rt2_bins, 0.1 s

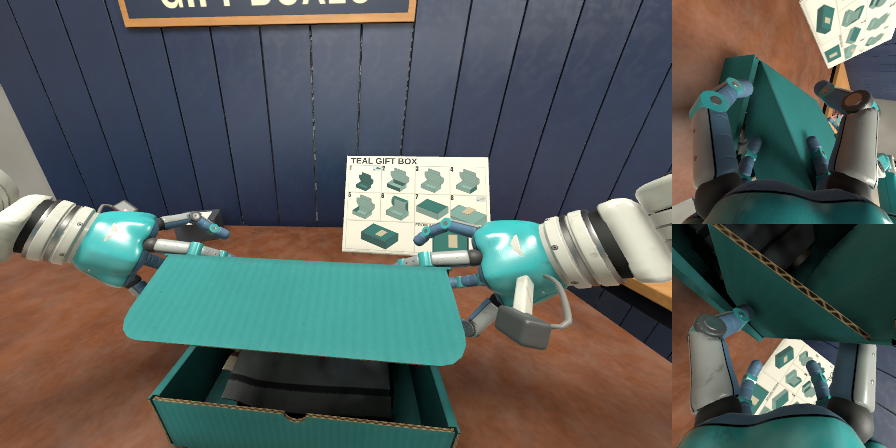R 410 -116 161, 57 57 -59, 74 -5 67, 86, tips 0 -50 123, 50 0 123, 0 50 123, -49 0 123. L 436 174 159, 47 -67 -58, 75 -5 66, 86, tips 0 49 123, 50 0 123, 0 -50 123, -50 0 124. Base. Head 0 22. Camera 169 0 331, 93 0 -37, 0 -100 0

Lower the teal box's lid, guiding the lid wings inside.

0 127 127 127 127 124 128 80 128 128 128 128 128 128 128 128 128 128 128 128 127 129 127 127 124 128 80 128 128 128 128 128 128 128 128 128 127 128 127 128 128 128 128 128
